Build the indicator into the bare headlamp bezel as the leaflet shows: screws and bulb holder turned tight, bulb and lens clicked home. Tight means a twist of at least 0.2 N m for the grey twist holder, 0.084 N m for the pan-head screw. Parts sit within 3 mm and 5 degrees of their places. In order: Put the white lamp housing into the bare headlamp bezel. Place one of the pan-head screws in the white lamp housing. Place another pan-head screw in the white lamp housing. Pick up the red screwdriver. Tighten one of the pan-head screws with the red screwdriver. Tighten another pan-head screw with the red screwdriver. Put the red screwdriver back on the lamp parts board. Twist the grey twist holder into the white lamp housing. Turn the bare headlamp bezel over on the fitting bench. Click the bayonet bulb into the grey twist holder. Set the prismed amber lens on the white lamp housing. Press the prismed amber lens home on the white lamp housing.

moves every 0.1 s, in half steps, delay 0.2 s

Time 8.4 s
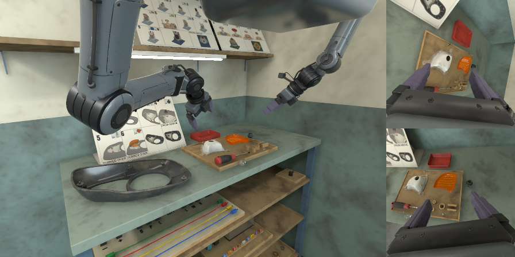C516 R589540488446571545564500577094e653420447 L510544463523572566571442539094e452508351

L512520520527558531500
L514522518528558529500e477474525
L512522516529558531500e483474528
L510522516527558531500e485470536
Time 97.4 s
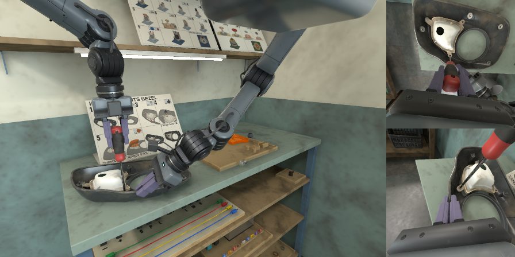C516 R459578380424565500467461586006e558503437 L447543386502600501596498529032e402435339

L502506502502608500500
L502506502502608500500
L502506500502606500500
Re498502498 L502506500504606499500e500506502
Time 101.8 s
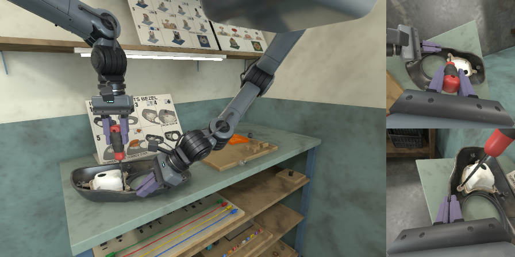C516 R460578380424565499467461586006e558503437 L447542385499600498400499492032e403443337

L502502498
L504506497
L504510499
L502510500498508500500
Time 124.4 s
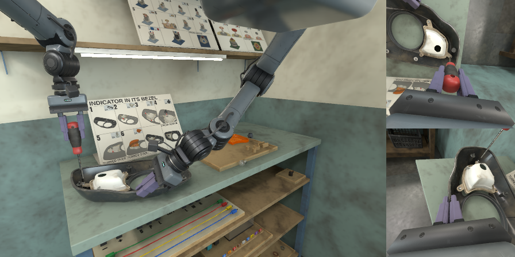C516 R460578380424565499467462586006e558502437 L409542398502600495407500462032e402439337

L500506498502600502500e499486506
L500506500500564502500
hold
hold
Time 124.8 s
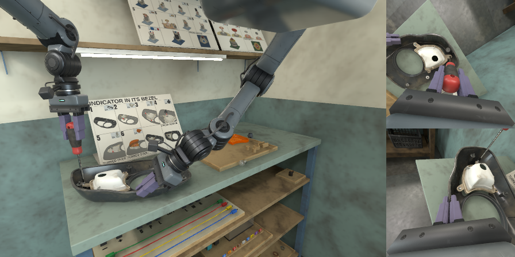C516 R460578380424565499467462586006e558503437 L409542398499600495403500526032e402436339

hold
L500506498502544500500
L500506498502590500500
L500506500500606500500e499484504
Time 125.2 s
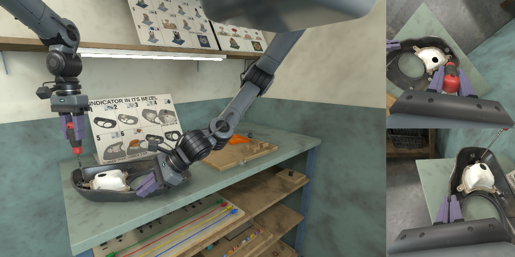C516 R460578380424565499467461586006e558503437 L409542398499600495408501539032e402436339

L500506500500606500500
L500506500502606500500e498496492
L500506500502606500500
L500506500500606500500e498502492
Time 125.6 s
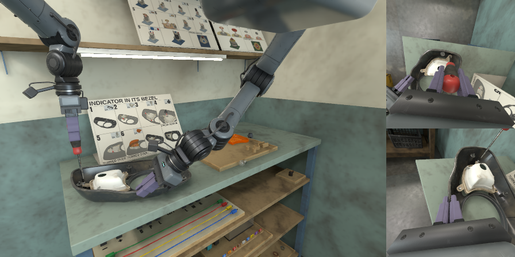C516 R460578380424565499467461586006e558503437 L408542398496600498464500593032e402433338

L500506500500606500500e497510486
L502506500502606500500
L502506500502606502500e497504486
L502506500500606502500
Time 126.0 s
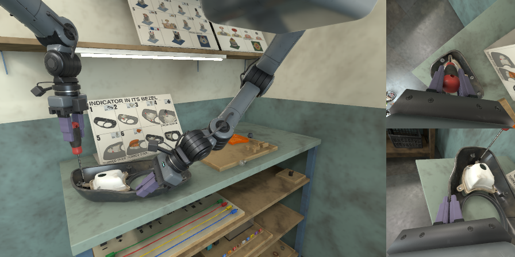C516 R460578380424565499467461586006e558503438 L408542399497600502550500586032e402434336

L500506500500606500500
L500506500500606500500e499506494
L502506500500606500500
L502506500502606500500
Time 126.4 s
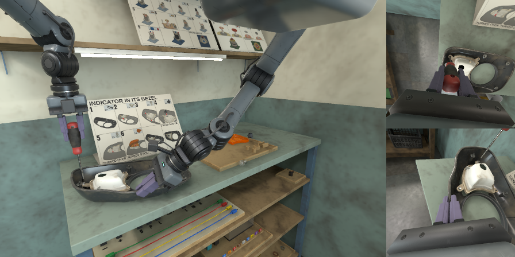C516 R460578380424565499467461586006e558503437 L408542399499600504594499534032e402433334

L504506497502608500500e499508496
L504506499500608502500
L502506498500606500500
L502506498500606500500
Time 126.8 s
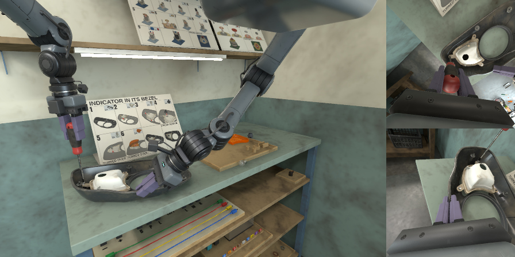C516 R460578380424565499467461586006e558502437 L409542399503600504589499455032e402433334

L502506498502598500500
L502506498500562500500
hold
L502504498500504502500
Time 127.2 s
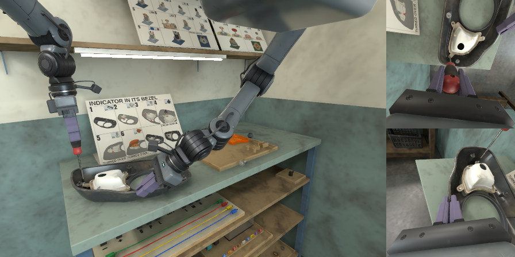C516 R460578380424565499467461586006e558502437 L409542399505600501544499410032e402431337

hold
hold
L500504500500490500500
L500502500500480500500
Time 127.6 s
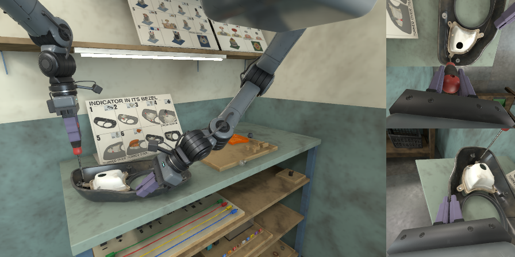C516 R460578380424565499467461586006e558502437 L409542399505600502542499409032e402431337

L500496500500484500500
L500490500500486500500
L500488500500456500500
L500492500498418500500
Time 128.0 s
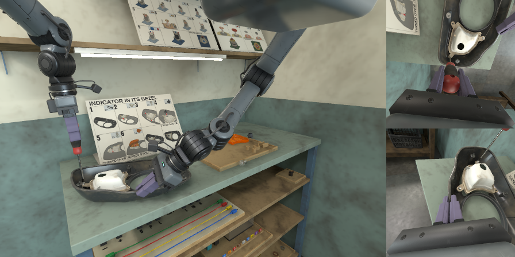C516 R460578380424565500467461586006e558502437 L409541399505600502553499415032e402431336

L500496498498400500500
L498498500500398502500
L498500500500398502500e498508492
L498500502500398500500
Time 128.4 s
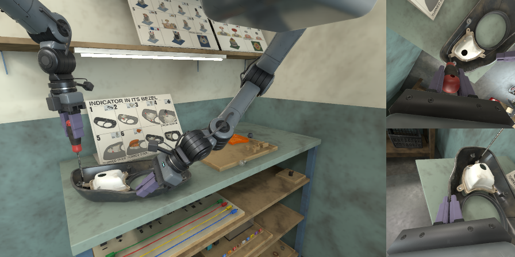C516 R460578380424565499467461586006e558502437 L409540399502600504595499469032e402434332

L498500502500398500500
L500500498500396500500
L500500498500396500500
L500500500500398500500e501510504
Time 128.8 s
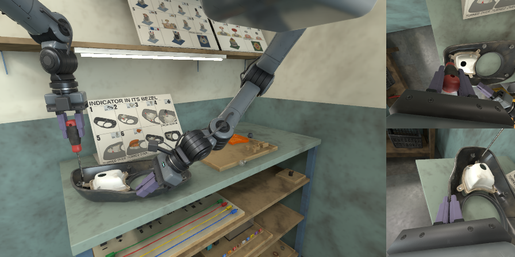C516 R460578380424565499467461586006e558502437 L409540399498600504589500545032e401437331

L498500500498398500500
L498500500498396500500
L500500498500396500500e501510504
L500500498500398502500
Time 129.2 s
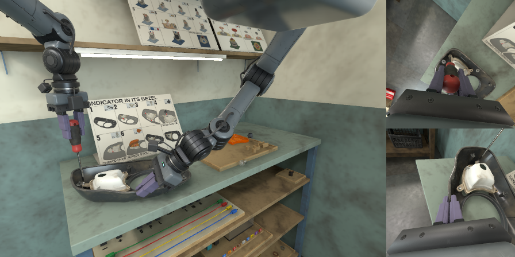C516 R460578380424565499467461586006e558502437 L408540399496600501531500595032e402440332

L500500498500398500500
L502500500500396500500e501508506
L502500498498396500500
L500498500498398500500
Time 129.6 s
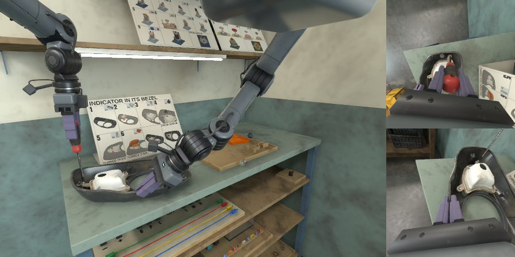C516 R460578380424565499467461586006e558503437 L408541398496600498455500589032e402442333

L500500500500398500500
L502500500500396500500e500496502
L502500500500396500500e499486506
L500498502500398500500
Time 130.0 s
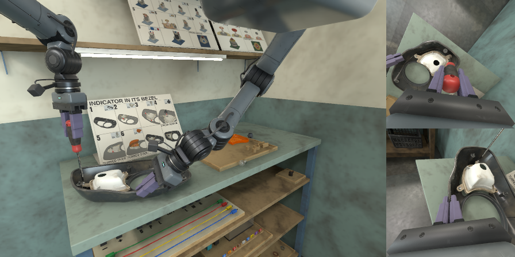C516 R460578380424565499467461586006e558503437 L409541398499600495405500531032e402444334

L502502500500398500500
L502504500500404500500
L500502500500440500500
L500500500
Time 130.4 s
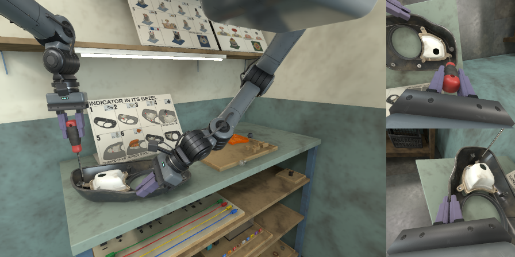C516 R460578380424565499467461586006e558503437 L409541398502600496412500452032e402445334

hold
L500500500500500500500
hold
L500502500
L500506502
L500510502
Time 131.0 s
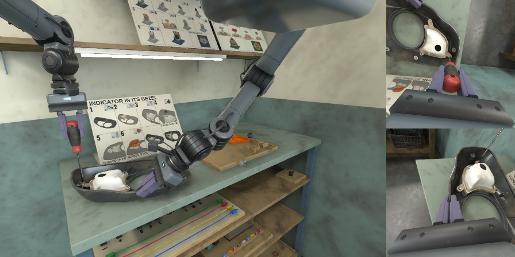C516 R460578380424565499467461586006e558503437 L409541398503600496414500449032e402446333

L500510500500506500500
L500508500500544500500
L500506498500584500500e500488508
L500506498500602502500
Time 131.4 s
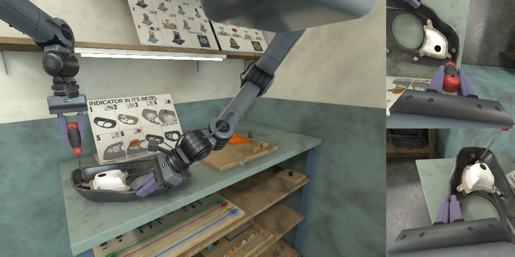C516 R460578380424565499467462586006e558503437 L409542398502600495408500461032e403446335

L498506498502606500500
L498506498500608500500
L498506500500608502500e499486504
L498506500500606502500
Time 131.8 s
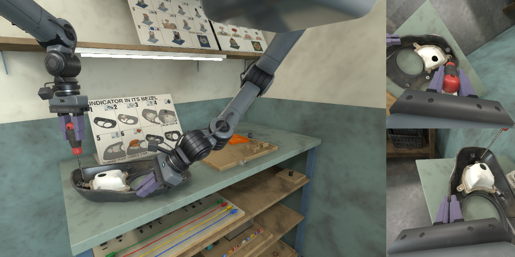C516 R460578380424565499467462586006e558503437 L408542398498600495412501547032e402443336

L498506500502606500500
L498506500502606502500e498488492
L498506500502608502500
L498506502500608502500
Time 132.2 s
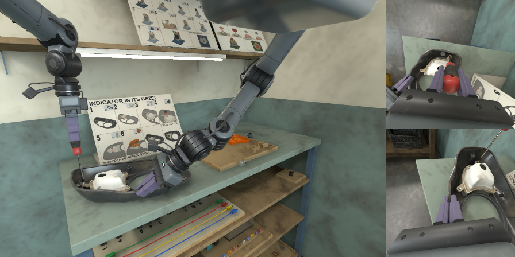C516 R460578380424565499467462586006e558503437 L408542398496600498462501593032e402440335

L498506502500606502500e499484496
L500506502502606502500
L500506502502606502500
L500506502502608502500
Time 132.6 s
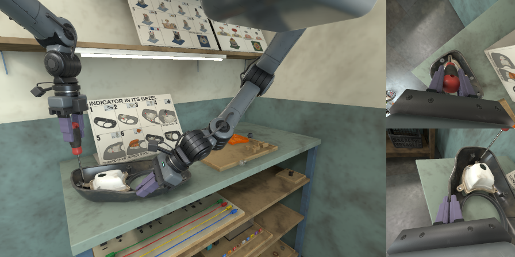C516 R460578380424565499467461586006e558502437 L408543399497600501541500591032e402437335

L500506500502608502500e500482498
L502506500502606502500
L502506502500606502500e498500500
L502506502500606502500
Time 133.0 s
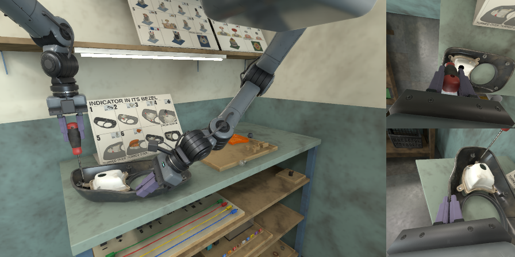C516 R460578380424565499467461586006e558502437 L408543399500600504597499525032e402433334

L502506500502606500500
L502506498502606500500e500506498
L502506500502608502500
L502506498502608502500
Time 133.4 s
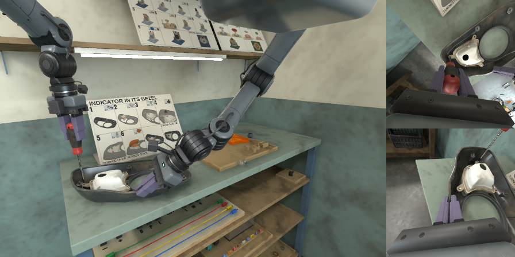C516 R460578380424565499467462586006e558503438 L409543399504600503585498448032e402434335

L502506498502600502500
L502506500502562502500
L500506500
hold
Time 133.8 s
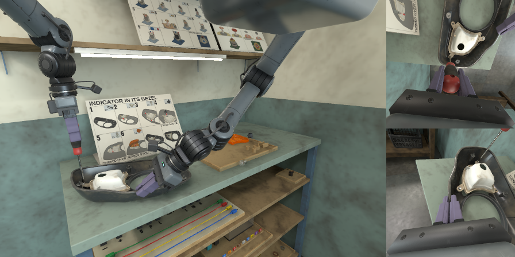C516 R460578380424565499467462586006e558503438 L409543399505600501544499410032e402432337

hold
L500504500500490502500
L500502500500480502500
L500496500500484502500
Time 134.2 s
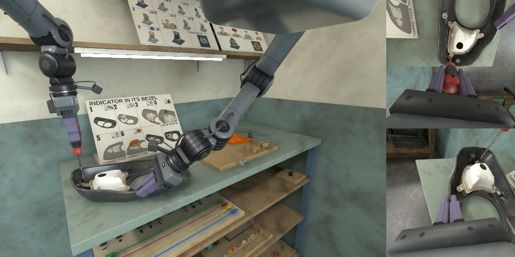C516 R460578380424565499467462586006e558503438 L409543399505600501546499411032e402432337

L500490500500486500500
L498488498500456500500
L498492498500418500500
L500498498500402500500e497508484
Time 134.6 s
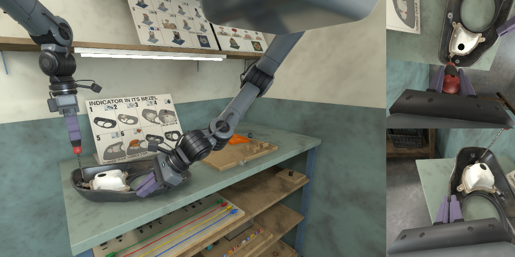C516 R460578380424565499467461586006e558503438 L409541399504600502563499423032e402433335

L498498500500398502500
L498500500500396502500
L500502500500398500500
L500500500500398500500
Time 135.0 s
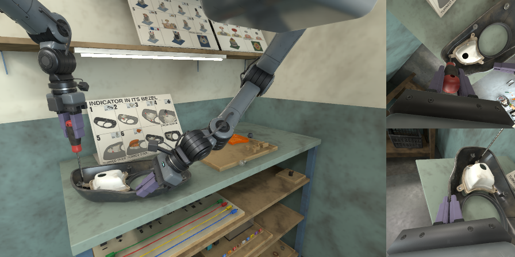C516 R460578380424565499467461586006e558503437 L409541399500600504600500498032e402435332

L498498500500396500500e500508500
L498500498500398500500
L500500500500398500500
L500500498498396500500
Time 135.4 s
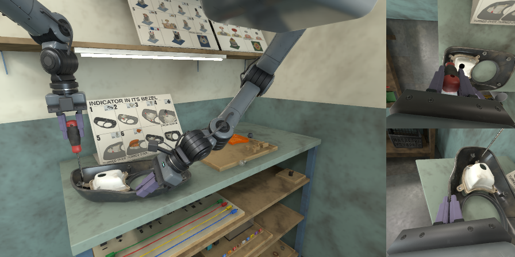C516 R460578380424565499467461586006e558503437 L408541398497600504572500569032e402438331

L500500500498396500500e502510508
L500500500500398500500
L500500498500398500500
L500500498500396500500e501508506
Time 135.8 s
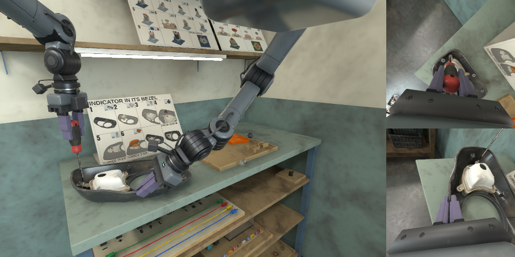C516 R460578380424565499467462586006e558502437 L408541398496600501512500599032e402441332

L500500500498396500500
L500498500498398500500
L502500498500398500500
L502500500500396502500e500504502
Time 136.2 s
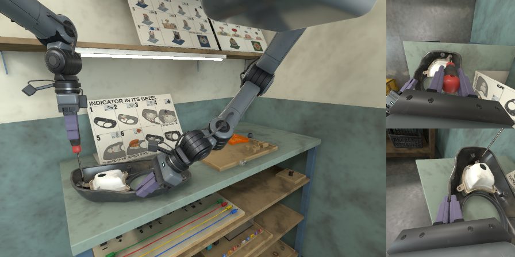C516 R460578380424565499467461586006e558502437 L408541398497600497438501579032e402443334

L502500500500396500500e499490506
L500498502500398500500
L502500500498398500500
L502502500498396500500e501510496
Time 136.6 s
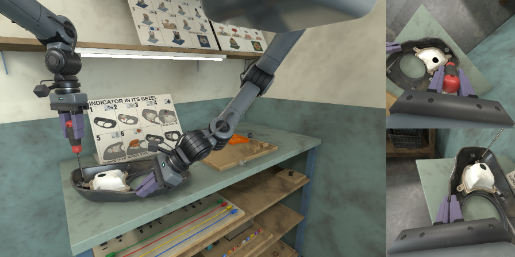C516 R460578380424565499467461586006e558503437 L409541398499600495401500512032e402443335

L502502502500404500500e499494496
L500502500500442500500
L500500500500480500500
L500500500
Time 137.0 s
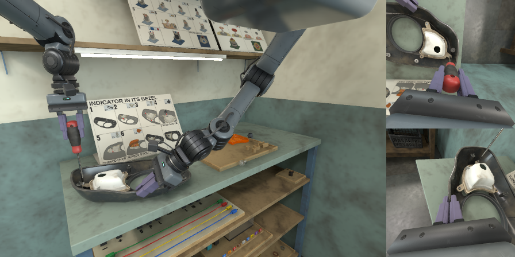C516 R460578380424565499467461586006e558503437 L409541398503600495413500450032e402444334

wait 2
L500502502
L500506502
L500510502e500496502
L500510500500506500500
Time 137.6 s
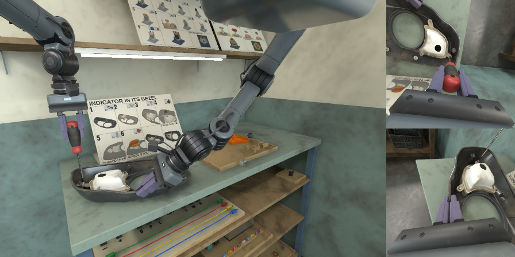C516 R460578380424565499467461586006e558503437 L409542398503600495414500449032e402444335

L498506500500544500500
L498506498502584500500
L498506498502602500500
L498506500502606502500e500488508
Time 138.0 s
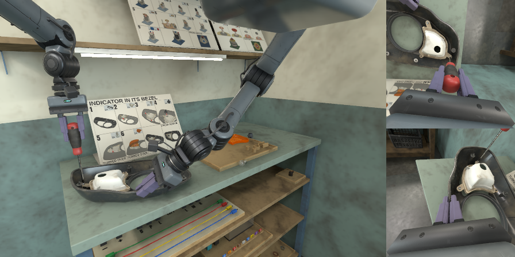C516 R460578380424565499467462586006e558503437 L409543398502600494402501479032e402443336

L498506500502606502500
L498506500502608502500
L498506500502608502500e498486502
L498506502502606502500
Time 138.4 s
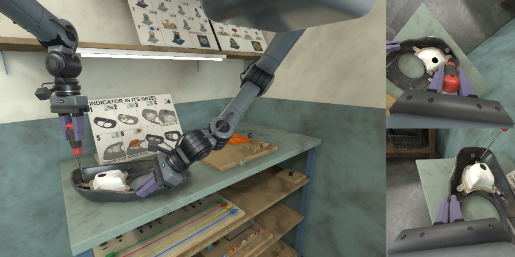C516 R460578380424565499467462586006e558503437 L408543398498600495411501546032e402440337

L498506502502606502500
L498506502502606502500
L498506502502606500500e500482498
L498506502502608502500
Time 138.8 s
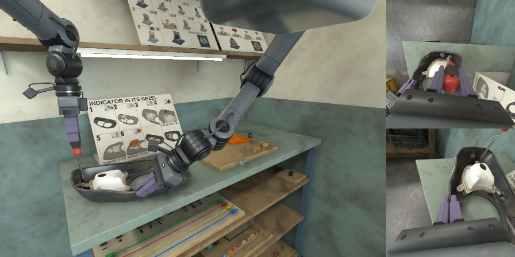C516 R460578380424565499467462586006e558503438 L408543398496600498472501596032e402437336

L500506502502606502500
L500506502502606502500
L500506502502608502500e498502490
L500506502502606502500
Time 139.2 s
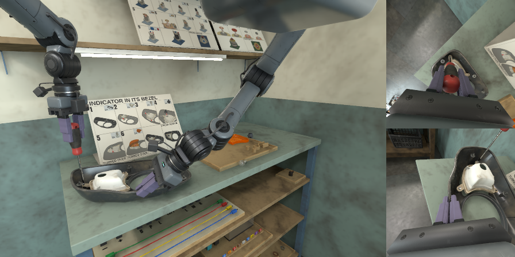C516 R460578380424565499467462586006e558503437 L408543399497600502550500587032e402434336

L502506502502606502500e498504492
L502506502502606502500
L502506502502606500500
Re498500498 L500506502502606500500e499510496
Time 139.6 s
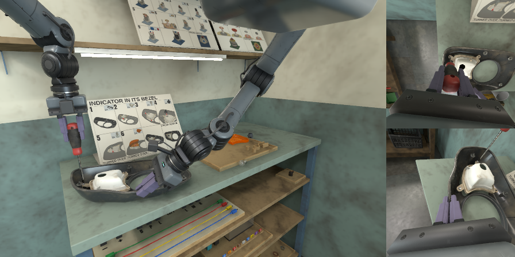C516 R460578380424565499467462586006e558503437 L409543399500600504597499524032e402434335

L502506500502608500500
L502506498502608500500
L502506498502606502500
L502506498502598502500
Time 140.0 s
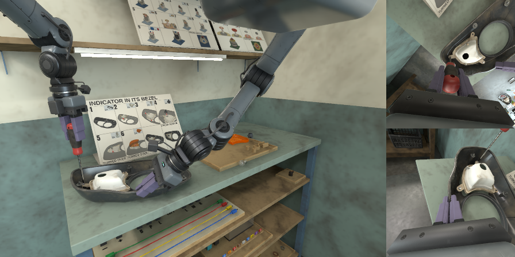C516 R460578380424565499467462586006e558503437 L409543399504600503579498439032e402433336

L502506500502562502500
L500506500500524502500
hold
hold
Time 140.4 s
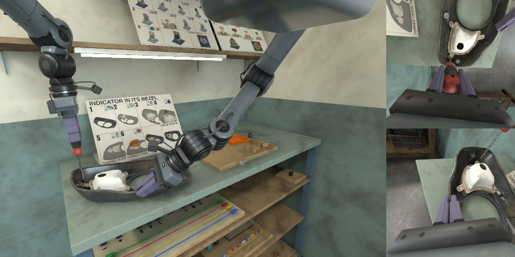C516 R460578380424565499467462586006e558503437 L409543399505600501543499410032e402431338

L500504500502488502500
L500502500500478502500
L498496500500484502500
L498490500500486500500
